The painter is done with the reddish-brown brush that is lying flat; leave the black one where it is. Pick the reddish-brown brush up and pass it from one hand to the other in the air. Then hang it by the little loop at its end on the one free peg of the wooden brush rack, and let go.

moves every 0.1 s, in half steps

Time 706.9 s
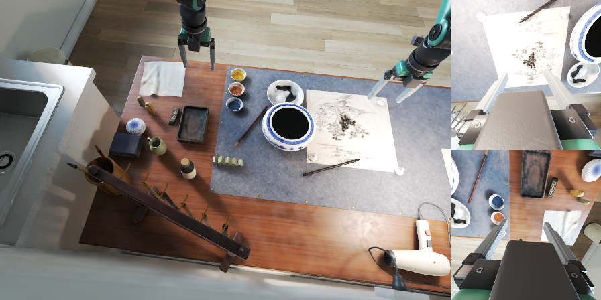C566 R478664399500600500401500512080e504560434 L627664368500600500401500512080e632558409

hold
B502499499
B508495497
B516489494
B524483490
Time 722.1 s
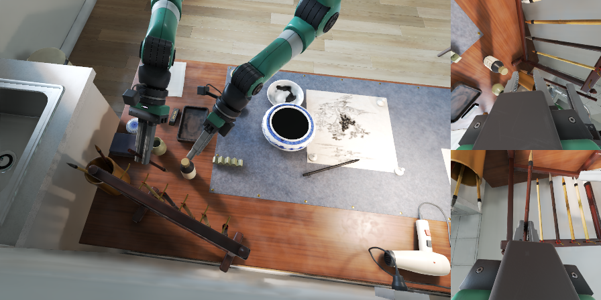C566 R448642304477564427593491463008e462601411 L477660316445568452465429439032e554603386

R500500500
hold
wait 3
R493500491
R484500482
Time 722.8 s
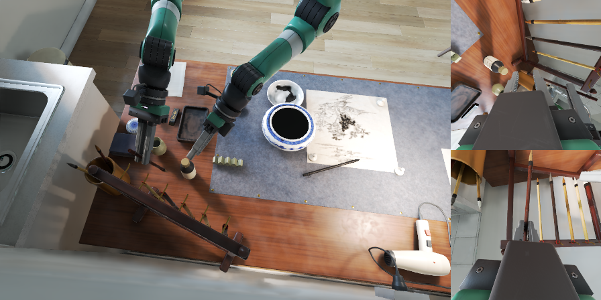C566 R448642304477564427593491464008e462601410 L477660316445568452465429439032e554603386

R481500473
R481502471
R487506474498500502500
R487508476
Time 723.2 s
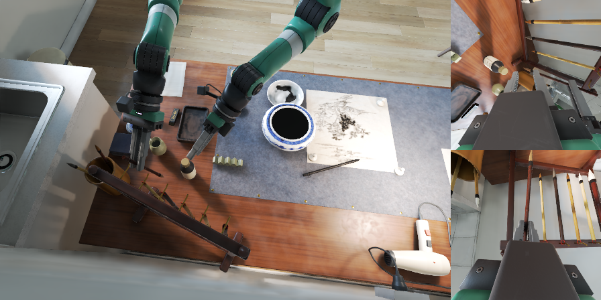C566 R445642300477564426593491464008e462601406 L477660316445568452465429439032e554603386

R489510478496500503500
R489510478494500503500
R489506478487500506500
R489504476485500508500
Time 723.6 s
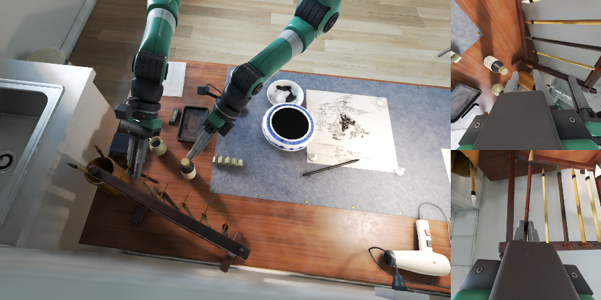C566 R443644296476561424593492464008e461600404 L477660316445568452465429439032e554603386

R488502480485500508500
R492502483487500506500
hold
hold
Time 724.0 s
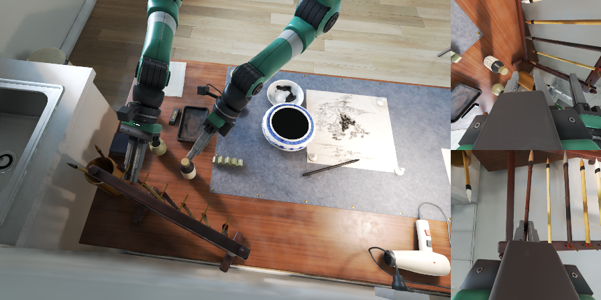C566 R442644293474553419593493465008e461600403 L477660316445568452465429439032e554603386

hold
hold
R498502500502500500520
hold
hold
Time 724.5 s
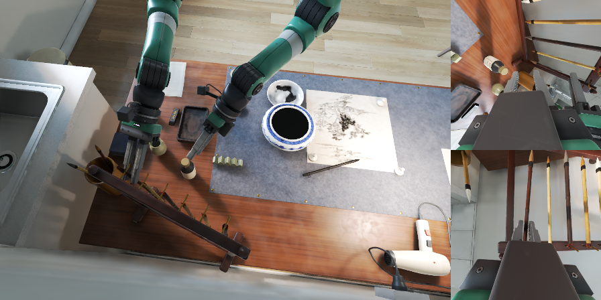C566 R442644293474553420593493465019e461600403 L477660316445568452465429439032e554603386

hold
R502498502
R505492511
R509484525
